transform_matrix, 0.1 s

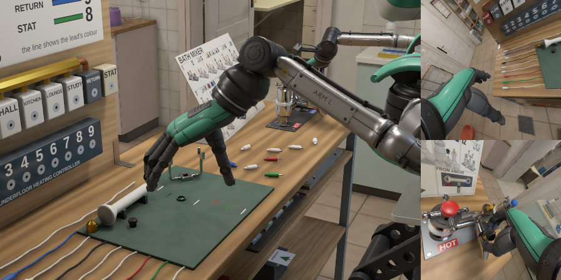R 500 -594 103, -2 0 -100, 68 -73 -2, 37, tips 15 21 124, 23 72 125, 6 73 125, -10 41 62, -22 40 56. L 312 494 273, 1 0 -100, -88 -47 -1, 96, tips 15 12 123, 21 -106 124, 4 -106 125, -13 -107 122, -28 -104 102. Base. Camera -103 1175 648, 45 -81 -36, -87 -49 0
right matrix: 0.733 0.680 -0.025 0.500 0.680 -0.733 -0.003 -0.594 -0.020 -0.015 -1.000 0.103; gripper: 0.037; thumb: 0.015 0.021 0.124; index: 0.023 0.072 0.125; middle: 0.006 0.073 0.125; ring: -0.010 0.041 0.062; little: -0.022 0.040 0.056
left matrix: 0.475 -0.880 0.009 0.312 -0.880 -0.475 -0.001 0.494 0.005 -0.008 -1.000 0.273; gripper: 0.096; thumb: 0.015 0.012 0.123; index: 0.021 -0.106 0.124; middle: 0.004 -0.106 0.125; ring: -0.013 -0.107 0.122; little: -0.028 -0.104 0.102
base: 0.000 0.000 0.000

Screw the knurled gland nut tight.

right matrix: 0.611 0.792 -0.007 0.500 0.792 -0.611 0.003 -0.597 -0.002 -0.007 -1.000 0.104; ring: -0.010 0.041 0.064; little: -0.022 0.040 0.058
left matrix: 0.475 -0.880 0.009 0.312 -0.880 -0.475 0.000 0.494 0.005 -0.008 -1.000 0.273
